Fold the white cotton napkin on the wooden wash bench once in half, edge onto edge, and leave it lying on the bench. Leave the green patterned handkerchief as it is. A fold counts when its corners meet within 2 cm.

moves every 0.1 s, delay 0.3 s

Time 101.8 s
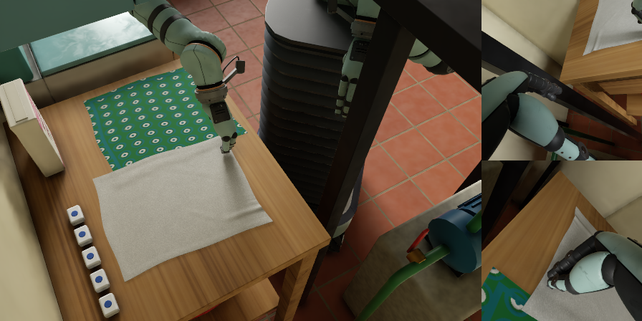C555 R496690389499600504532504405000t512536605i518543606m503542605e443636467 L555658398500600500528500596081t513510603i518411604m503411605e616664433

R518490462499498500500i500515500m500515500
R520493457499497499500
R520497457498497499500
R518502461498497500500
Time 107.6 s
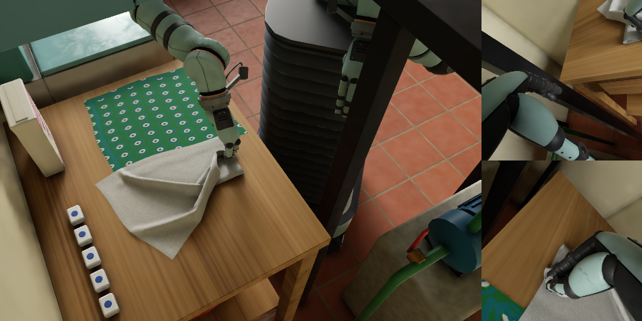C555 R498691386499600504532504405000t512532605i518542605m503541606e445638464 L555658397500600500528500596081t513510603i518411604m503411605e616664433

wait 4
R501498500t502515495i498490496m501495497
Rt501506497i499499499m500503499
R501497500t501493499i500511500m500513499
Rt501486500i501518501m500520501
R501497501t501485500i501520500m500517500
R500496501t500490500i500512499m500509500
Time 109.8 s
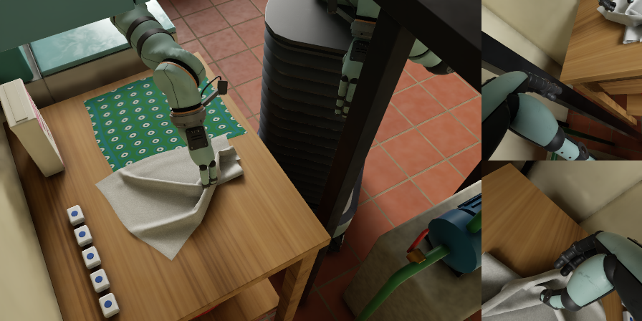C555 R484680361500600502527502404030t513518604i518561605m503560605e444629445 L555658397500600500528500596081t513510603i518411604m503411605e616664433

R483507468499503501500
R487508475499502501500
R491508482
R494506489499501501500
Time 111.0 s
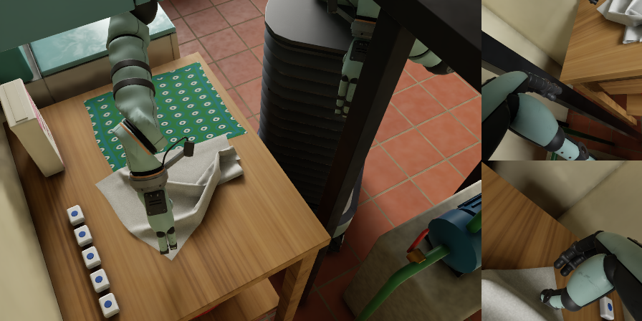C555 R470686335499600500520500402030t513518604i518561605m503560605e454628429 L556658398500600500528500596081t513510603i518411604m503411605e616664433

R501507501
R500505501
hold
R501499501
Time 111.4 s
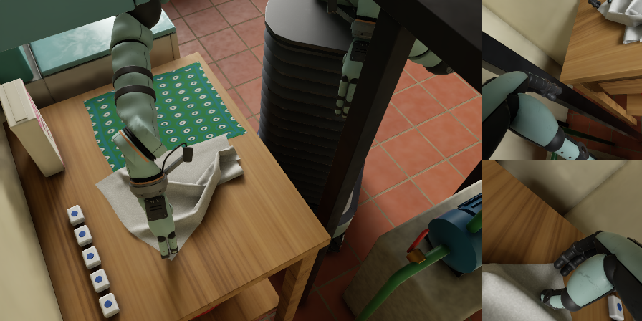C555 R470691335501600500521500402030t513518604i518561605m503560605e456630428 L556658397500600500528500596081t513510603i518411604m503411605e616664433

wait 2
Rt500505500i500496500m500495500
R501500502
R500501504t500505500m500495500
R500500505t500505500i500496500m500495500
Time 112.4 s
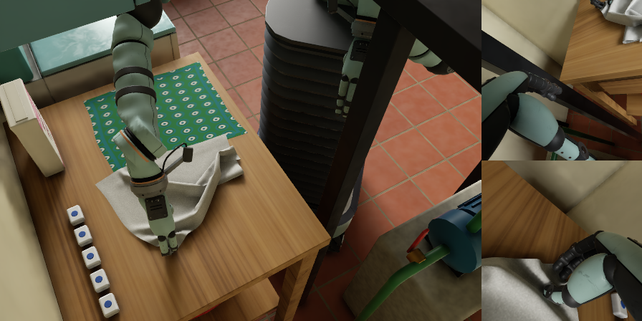C555 R470692336501600500522500402017t512525604i517556605m503553605e455630429 L556658398500600500528500596081t513510603i518411604m503411605e616664433

R499501504t500504500i500496500m500496500
R500501505t500504500i500496500m500496500
R500501505t500504500i500496500m500496500
R500501504t500504500i500496500m500496500
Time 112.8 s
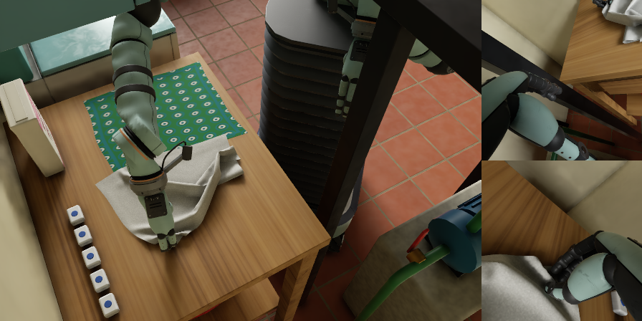C555 R469692337501600500522500402008t513529604i517551605m503548605e454630430 L556658398500600500528500596081t513510603i518411604m503411605e616664433

R499501504t500503500i500496500m500496500
R499501505t500504500i500496500m500496500
Rt500504500i500495500m500495500
Rt500505500i500495500m500495500
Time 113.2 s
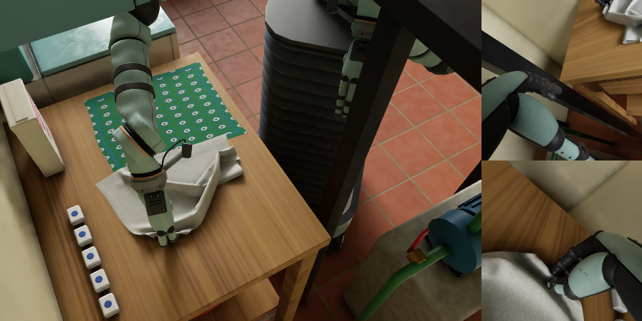C555 R469692339501600500521500402000t513533604i517547605m503544605e454631431 L556658398500600500528500596081t513510603i518411604m503411605e616664433

Rt500503500i500494499m500500499
Rt500502499i500493498
Rt500509497i500494498m501496499
Rt501513495i499492497m501494498
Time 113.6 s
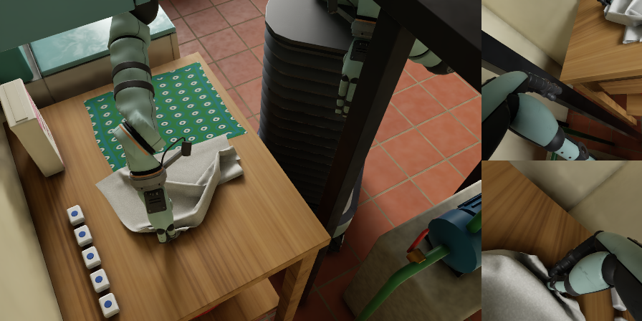C555 R469691339500600500522500402000t513533606i518545606m503541606e453631432 L556658398500600500528500596081t513510603i518411604m503411605e616664433

Rt501517494i499490496m501493498
hold
hold
Rt501518494m500494497
hold
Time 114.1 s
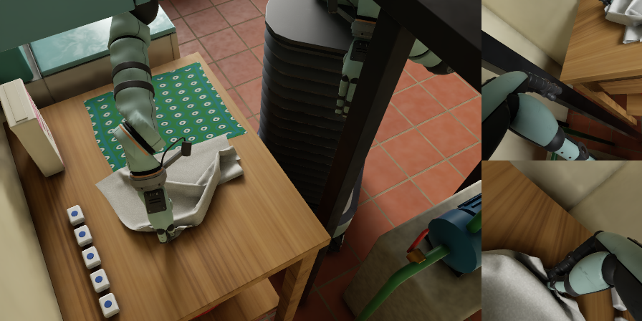C555 R469691339500600500522500402000t513533606i518542605m504541606e453631432 L556658398500600500528500596081t513510603i518411604m503411605e616664433

Rm500493497
Rt502518494
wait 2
R498492502500499500500
R496485504500498501500t502518494
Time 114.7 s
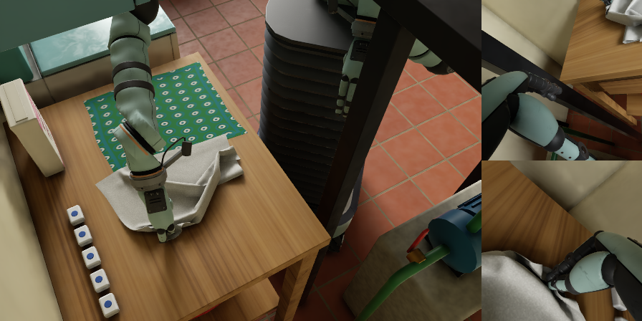C555 R469691339500600500522500402000t512534606i518538604m503540606e453631432 L556658398500600500528500596081t513510603i518411604m503411605e616664433

R494478507500497501500i498494498
R490473511501496500500
R485472516502495500500
R479474520502495501500t503518494
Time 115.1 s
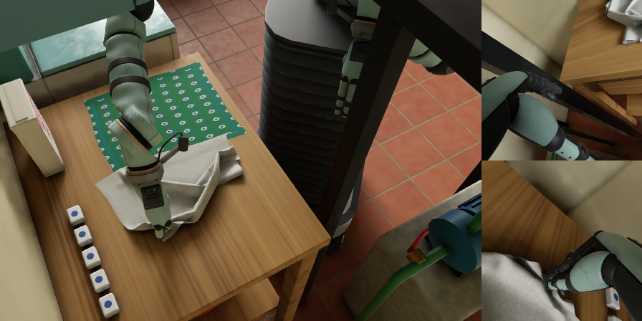C555 R467686341499600500524501403000t512534606i518538604m503541606e449628434 L555658397500600500528500596081t513510603i518411604m503411605e616664433

R474481524501495500500
R471490527501495500500
R471500528502495501500
R472509526502494501500
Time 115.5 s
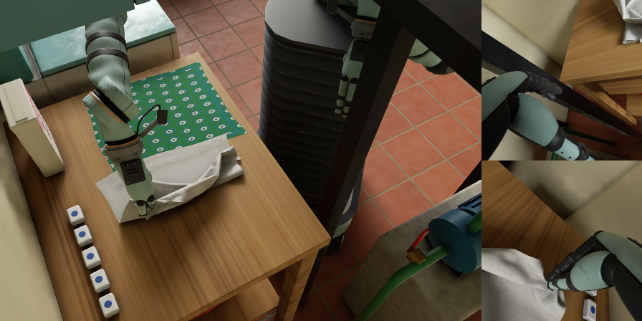C555 R460677348499600502530502405000t511535606i517540605m503541606e443623439 L556658398500600500528500596081t513510603i518411604m503411605e616664433

R477517522502495500500
R482521517502496500500
R489521511501496501500
R494519507501497501500
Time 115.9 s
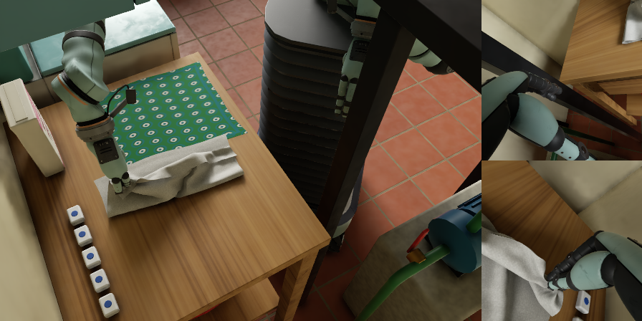C555 R445680360498600504539505408000t511535606i517540605m502541606e437621450 L555658398500600500528500596081t513510603i518411604m503411605e616664433

R497514504501498501500
R499510503
R500505502
hold
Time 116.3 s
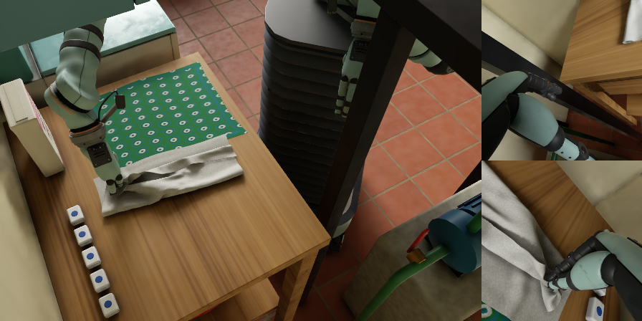C555 R442688364497600506543507410000t511535606i517540605m502541606e438624451 L555658397500600500528500596081t513510603i518411604m503411605e616664433

R501498500500499500500
hold
hold
hold
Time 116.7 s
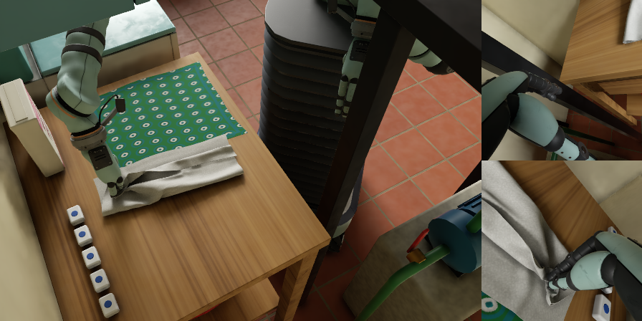C555 R441691364497600506544507410000t511535606i517540605m502541606e439625450 L556658398500600500528500596081t513510603i518411604m503411605e616664433

hold
R502498501
hold
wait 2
R501494498500498500500
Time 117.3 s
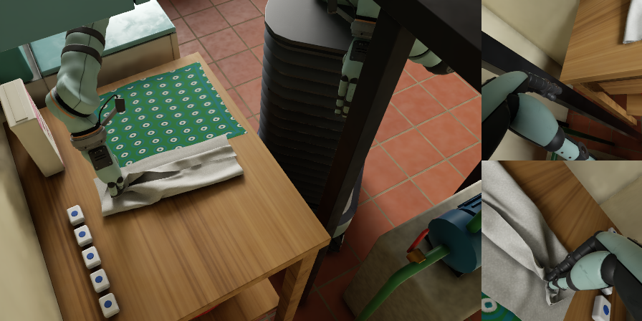C555 R441691364497600506544507411000t511535606i517540605m502541606e439625450 L555658398500600500528500596081t513510603i518411604m503411605e616664433

R502489496500496500500
R502488492500495500500
R502490488500493500500
R502497488500493500500
R502504490500494501500
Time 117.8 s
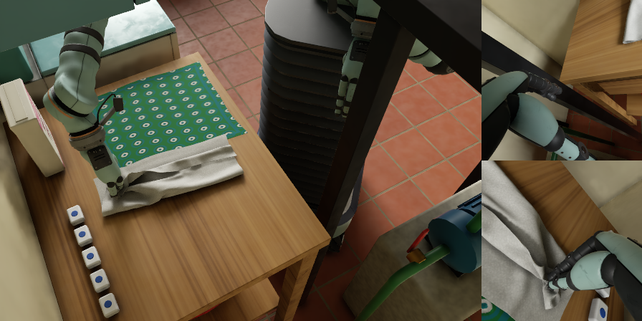C555 R442689363497600506547507412000t511535606i517540605m502541606e439625449 L555658398500600500528500596081t513510603i518411604m503411605e616664433

R502506495500496501500
R501505500500497500500
hold
R501499501
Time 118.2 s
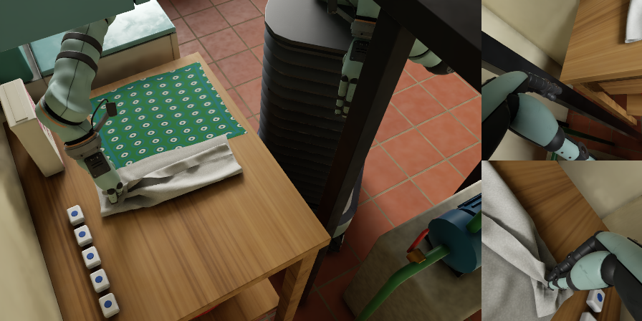C555 R442688358496600506555507417000t511535606i517540605m502541606e442625442 L556658397500600500528500596081t513510603i518411604m503411605e616664433

hold
hold
hold
R505493500
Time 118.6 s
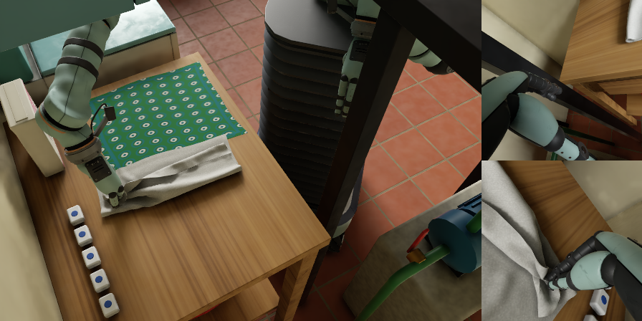C555 R442690358496600506557507418000t511535606i517539605m502541607e443626441 L555658398500600500528500596081t513510603i518411604m503411605e616664433

R509487500
R513482500
R516478499
R520477496
R522477492
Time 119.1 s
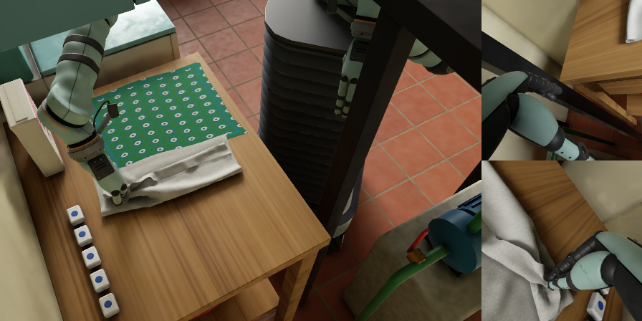C555 R445686357496600506557507418000t511535606i517539605m502541607e442624443 L555658397500600500528500596081t513510603i518411604m503411605e616664433

R524481488
R523486485
R517494482
R510502481
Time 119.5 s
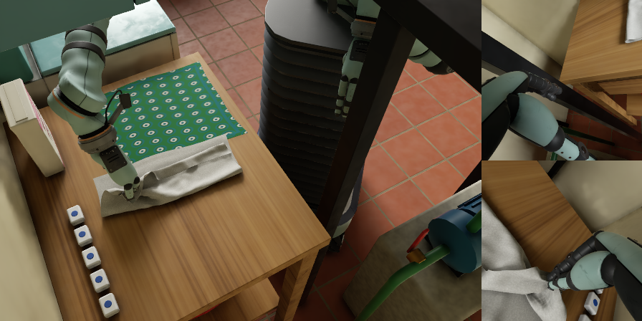C555 R454677354496600506557507418000t511535606i517540605m502541607e441621441 L555658398500600500528500596081t513510603i518411604m503411605e616664433

R506506484
R503506489
R501503494
hold
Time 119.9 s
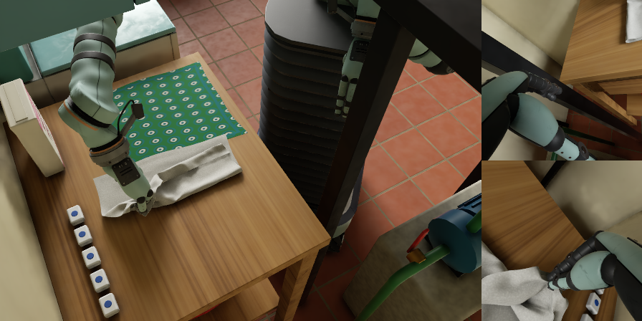C555 R459677346496600506557507418000t511535606i517539605m502541607e446622433 L556658397500600500528500596081t513510603i518411604m503411605e616664433

R501498501
hold
hold
hold
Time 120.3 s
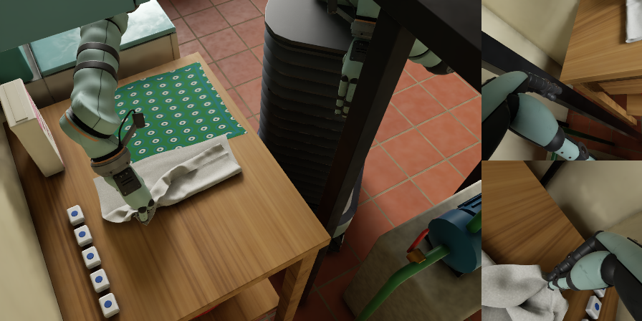C555 R459678344496600506557507418000t511535606i517539605m502541607e447622431 L555658398500600500528500596081t513510603i518411604m503411605e616664433

hold
R499502498
R497507497
R493510499
R489511504
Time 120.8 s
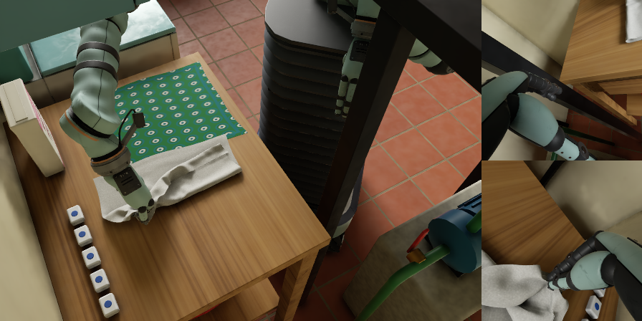C555 R459679344496600506557507418000t511535606i517539605m502541607e448622430 L556658398500600500528500596081t513510603i518411604m503411605e616664433

R486509510
R484506516500502501500
R485504519500503501500
R485503520500503500500
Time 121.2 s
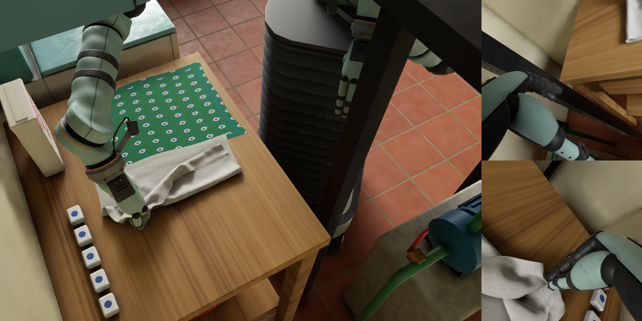C555 R454684345496600506557507418000t511535606i517539605m502541607e449624431 L556658397500600500528500596081t513510603i518411604m503411605e616664433

R486504520500503500500
R487505520500503500500
R489505519500503500500
R492504517500503500500
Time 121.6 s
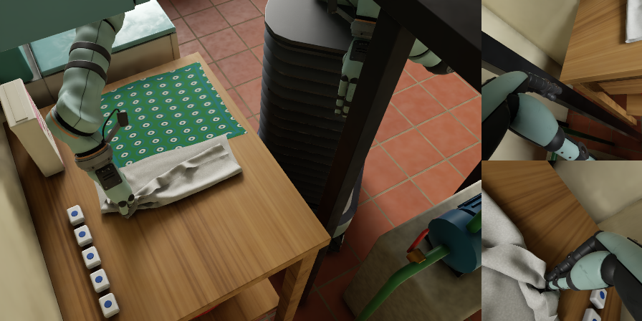C555 R447686352496600506554507416000t511535606i517540605m502541606e445625437 L555658398500600500528500596081t513510603i518411604m503411605e616664433

R494503513500502500500
R496502509500501500500
R498500505i500492497
hold
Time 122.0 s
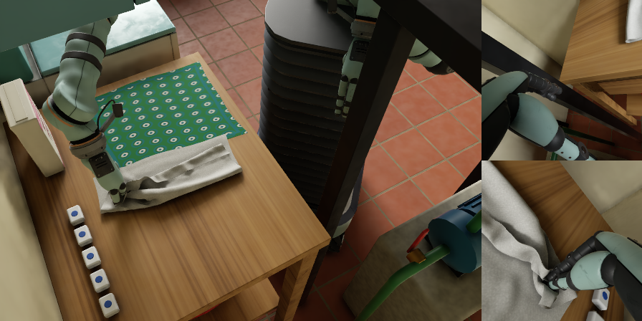C555 R442690360496600506550507414000t511535606i517540605m502541606e441626446 L555658398500600500528500596081t513510603i518411604m503411605e616664433

hold
Rt503518494
hold
hold
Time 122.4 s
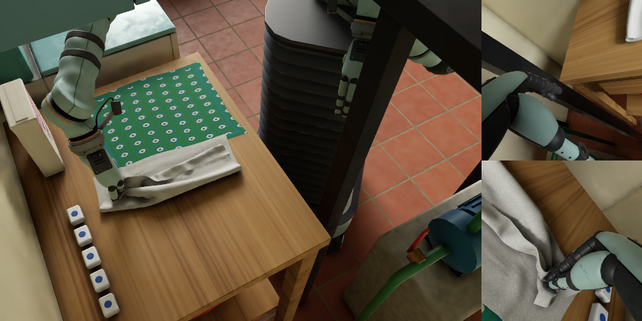C555 R442690362496600506550507413000t512535606i518539604m502541607e441626447 L555658397500600500528500596081t513510603i518411604m503411605e616664433

hold
R502497499t502512496i499497499m501497498
R502496499t501500499i500507502m501505499
R502495499500501500500t501490499i500513501m501514500
R502491499500503500500t501488499i500515502m501513500
R502487499499504500500t501488499i499514500m500509499
R502484497500505500500t500494499i499506499m500503499
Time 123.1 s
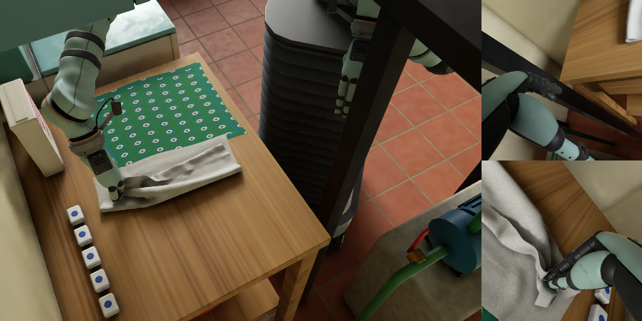C555 R442690361496600506549507413000t512536605i518542605m503544606e441626447 L555658397500600500528500596081t513510603i518411604m503411605e616664433

R503483495500506500500t500498500m500500499
R505486494500506500500
R504491494500505501500
R502494496
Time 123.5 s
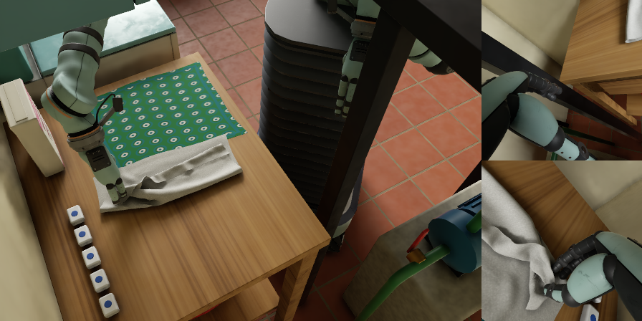C555 R442684360497600506543507410018t513524604i518555606m503555605e439623447 L555658398500600500528500596081t513510603i518411604m503411605e616664433

hold
R501498501
hold
Rt500497500i500503500m500503500
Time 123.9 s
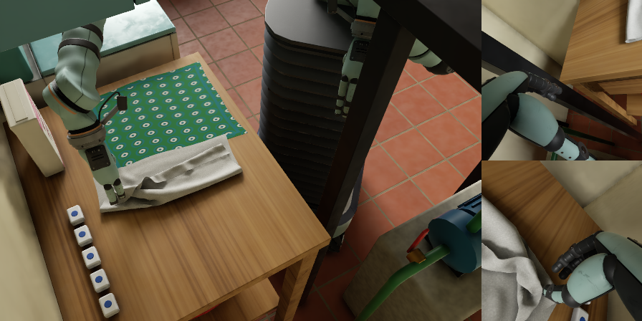C555 R443681357497600506538507408018t513524605i517554605m504554605e439622447 L556658397500600500528500596081t513510603i518411604m503411605e616664433

R499498503499503501500t500492500i500509500m500509500
R496498505497505502500t500491500i500510500m500510500e495496509
R494498507496507503500t500493500m500507500
R492500509496509504500
R491502510495510505500
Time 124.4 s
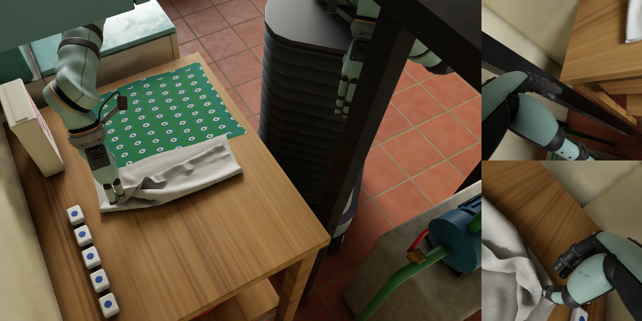C555 R443681358496600506536507407023t513521605i517557605m503557605e438622447 L555658397500600500528500596081t513510603i518411604m503411605e616664433

R491504510494511505500
R493507509494512505500
R495510507494511505500
R497513505496507504500
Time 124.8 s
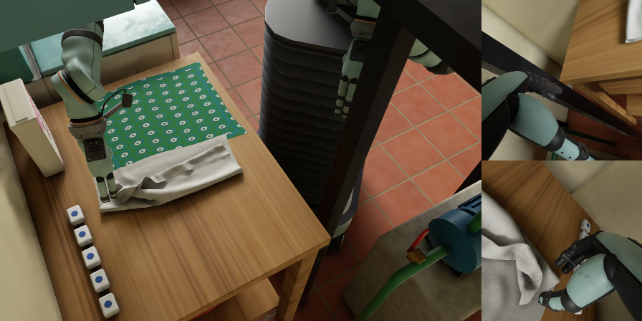C555 R439682361491600500524502403037t513515605i517565605m503564605e436621454 L555658398500600500528500596081t513510603i518411604m503411605e616664433

R498514503
R499511502
R501507501
R501503501
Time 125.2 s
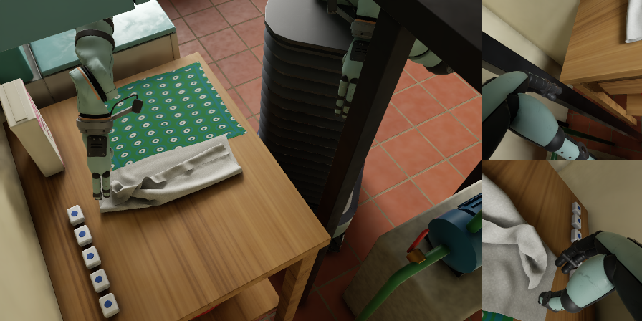C555 R436687364484599494509495401037t513515605i517565605m503564605e437625460 L556658398500600500528500596081t513510603i518411604m503411605e616664433

hold
R501499501
hold
hold
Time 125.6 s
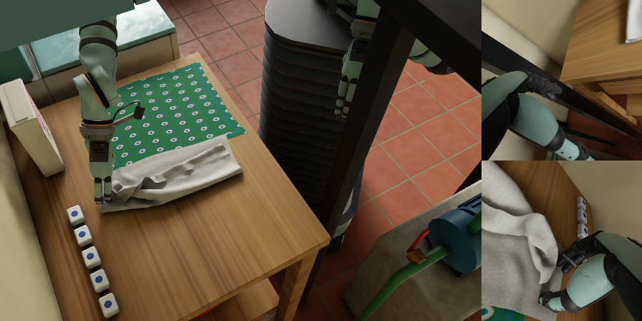C555 R435691364484598494509495400037t512515605i517565605m503564605e438627460 L556658398500600500528500596081t513510603i518411604m503411605e616664433

R501500500501501500500t501499500
R500501500502501501500
R501501500502500501500t501499500
hold
Rt501499500
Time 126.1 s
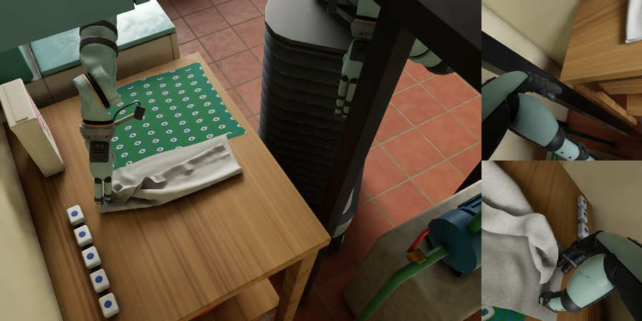C555 R435691364483598496508497400037t512515604i517565605m503564605e438627459 L556658398500600500528500596081t513510603i518411604m503411605e616664433

R500500501i501500501
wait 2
R501501500t500497500i500504500m500503500
R502501495500498500500t500491500i500511500m500509500
R503501490500496500500t500487500i500517499m500512500
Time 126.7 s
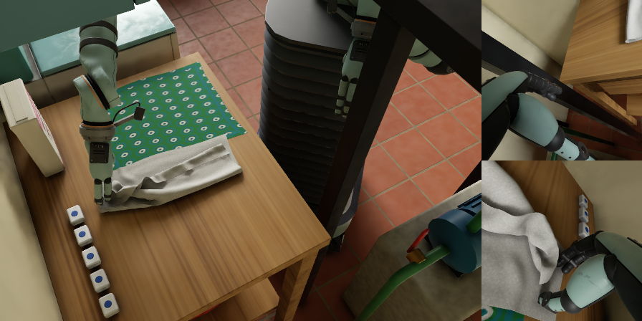C555 R435691364483598496508498400038t513514604i518564606m503564605e438627458 L556658398500600500528500596081t513510603i518411604m503411605e616664433

R502501492t500487500i501518499
Rt500490500i501515499
Rt501492500i501509499
R501500502500500500500t501494499i500501500
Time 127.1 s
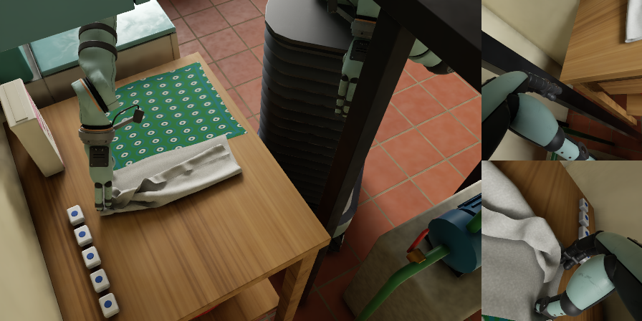C555 R436691361483598496511498401060t512504604i518577605m503575605e439627455 L556658398500600500528500596081t513510603i518411604m503411605e616664432

Rt501498500i499500500
Rt501507500i499494501m500498500
Rt501513501i499490502m500496500
Rt501515501i500489502m500495500
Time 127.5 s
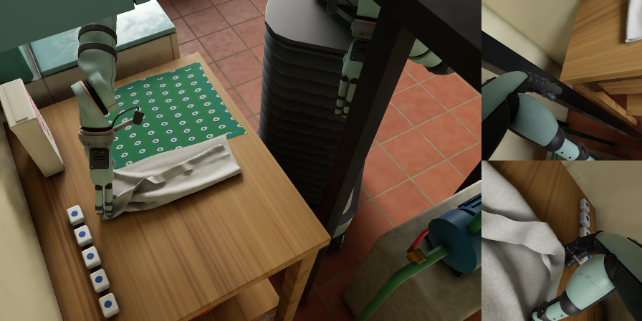C555 R436692361483598496511498401070t512498604i518584605m503577605e439627455 L555658398500600500528500596081t513510603i518411604m503411605e616664433

Rt501513500i500491501m500496500
R500501500t501507500i500495500
Rt501503500m500498500
Rt501502500i500497500m500497500
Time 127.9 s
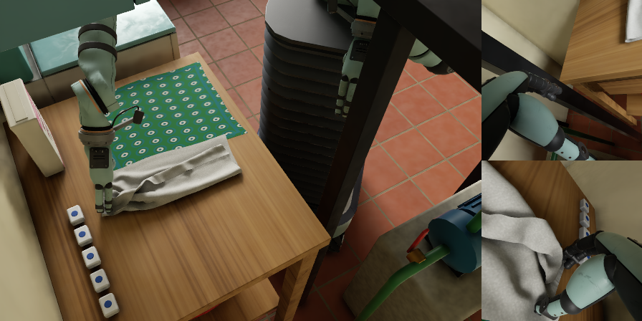C555 R436691361483598496511498401052t512509605i517576606m503572605e439627455 L556658398500600500528500596081t513510603i518411604m503411605e616664433

Rt501501500
R501499501499500500500t501500500i501499500
R501499502496499500500
R500499503494499499500m500499500
R500500505t501499500
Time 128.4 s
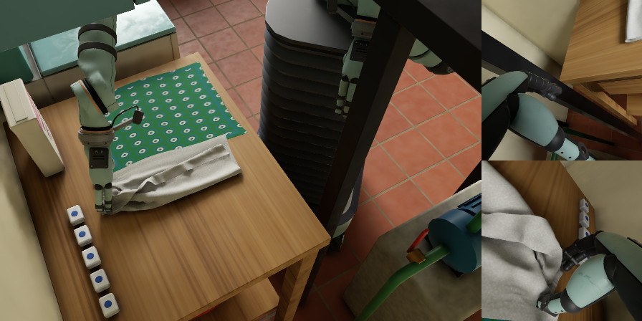C555 R436691361483598496511498401049t512510605i517574606m503569605e439627455 L556658398500600500528500596081t513510603i518411604m503411605e616664433

R499500506t500499500
R499500506i500499500m500499500
R499499505
R500494503t500492500i500500499m500505500
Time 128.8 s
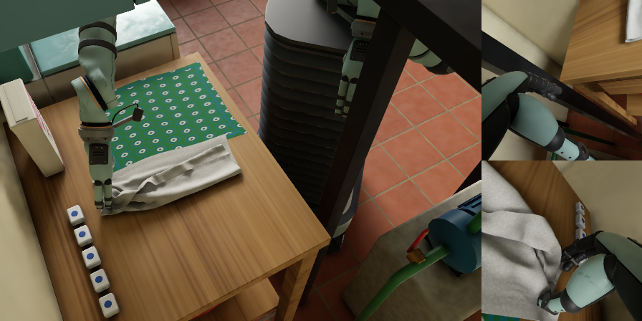C555 R436691362484598491512492401046t512512605i518573606m503568605e438627458 L556658398500600500528500596081t513510603i518411604m503411605e616664433

R502488500500499500500t501487499i500504499m500509500
R503488498501498498500t500490500
Rt500495500m500505500
hold
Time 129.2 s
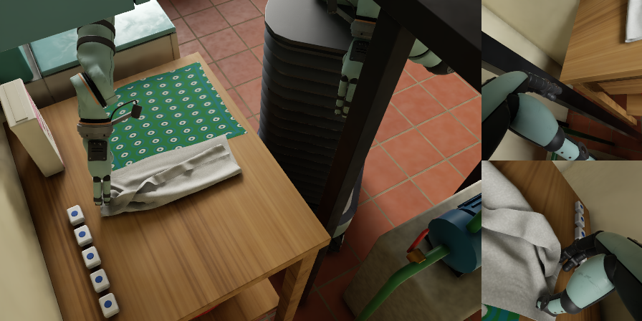C555 R435689363484598491513493401054t512506605i518573605m503572605e437625460 L555658397500600500528500596081t513510603i518411604m503411605e616664433

Rt500501500
R501496500500499500500t500505500i500493500m500495500
R502490500501497499500t500510500i500488500m500489500
R504486498503494497500t500512500i500487500m500488500
R507484495504491495500t500511500i500487500m500488500
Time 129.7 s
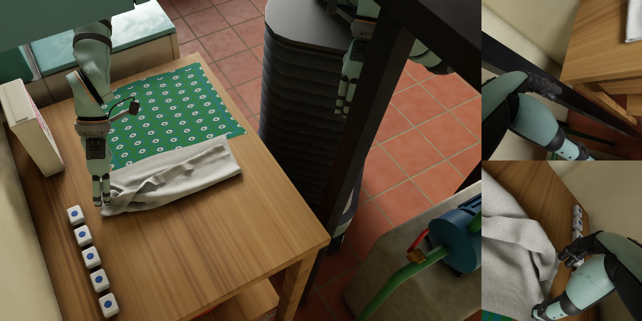C555 R435688363486599491514493401063t512501605i518576605m503577605e436624459 L555658397500600500528500596081t513510603i518411604m503411605e616664433

R510487491505489494500t500510500i500495500m500495500
R512498489506487493500t500509500i500496500m500495500
R512506489504489494500t501500500i500499500m500499500
R509512493502494496500t501503499i500495499m500496499
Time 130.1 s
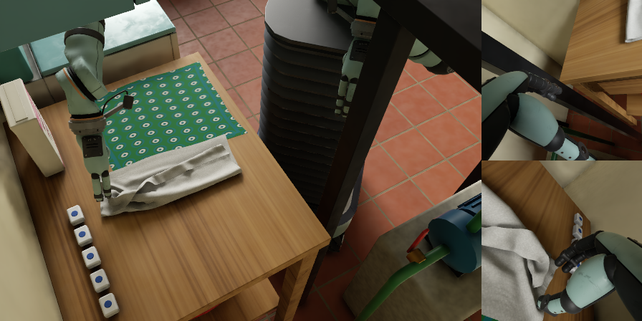C555 R437683362491599494522496403039t512512605i518563605m503565605e435620457 L555658398500600500528500596081t513510603i518411604m503411605e616664433

R505513497t500502500i500498500m500497500
R503510500t500505499m500498500
R502506501t499500500
Rt500502500m500499500
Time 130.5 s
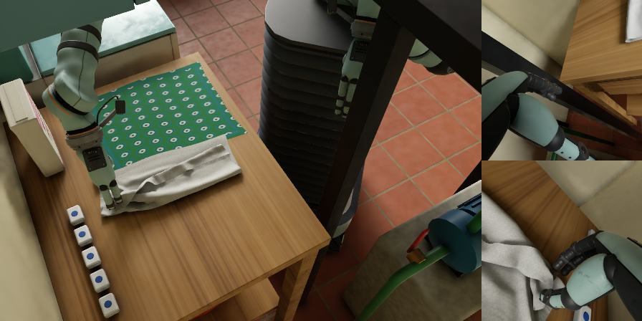C555 R442687357500600500537500407028t513518604i518557605m504560605e439623447 L555658397500600500528500596081t513510603i518411604m503411605e616664433

Rt500506499i500496499m500497499
Rt501511498i499493499m500496499
Rm500496499
Rt500504499i500497500
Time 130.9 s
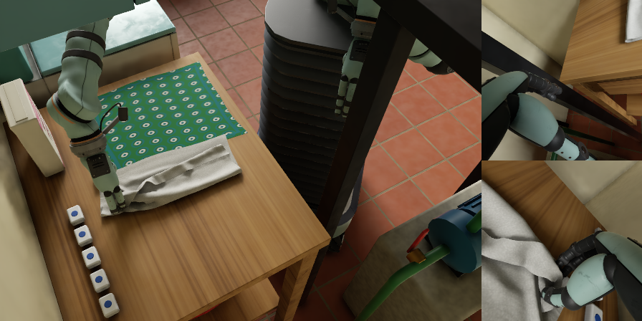C555 R442690357500600500536500407025t513520604i518558605m504558605e440624447 L555658398500600500528500596081t513510603i518411604m503411605e616664433

Rt500499500
hold
Rt500498501
hold
